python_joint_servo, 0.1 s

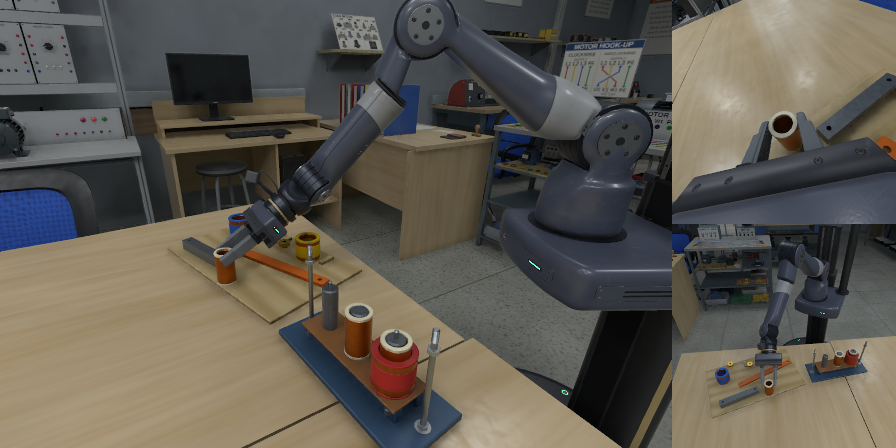R joints 8 67 73 114 30 44, 743 6 830, 77 35 -54, 41 -91 0, 37. Torso joints 504. Base. Camera 540 636 1160, -2 -92 -39, -100 2 1
arm.servo_j([0.139, 1.171, 1.274, 1.992, 0.518, 0.769])
arm.gripper.move(0.037)
torso.move(0.504)
base.move(0.000, 0.000, 0.000)

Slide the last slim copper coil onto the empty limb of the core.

arm.servo_j([0.138, 1.158, 1.276, 1.975, 0.513, 0.787])
arm.gripper.move(0.029)
